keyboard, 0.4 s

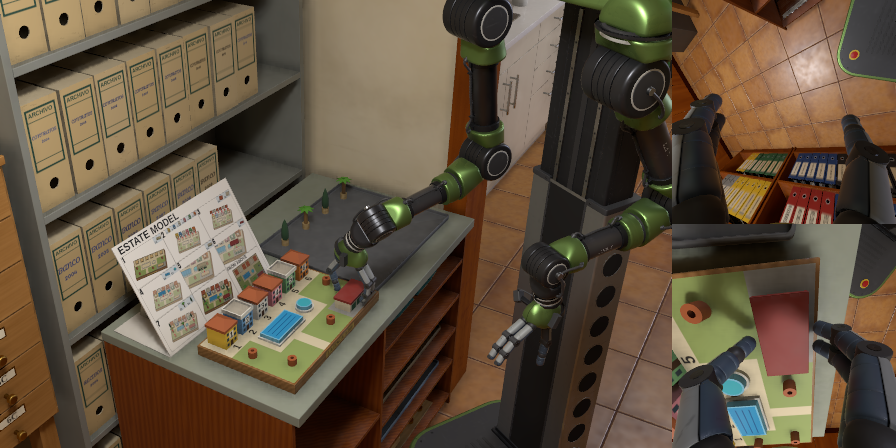R 43 1248 1724, 1 100 0, 87 -1 -50, 63, tips 0 -40 145, 12 40 147, -12 40 147. L 402 1172 1371, -38 90 -22, 79 43 44, 126, tips 0 75 145, 12 -74 147, -12 -74 147. Base. Camera 2095, 0 52 85, 100 0 0

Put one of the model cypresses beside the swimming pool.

R> a3 r27 w5 e1
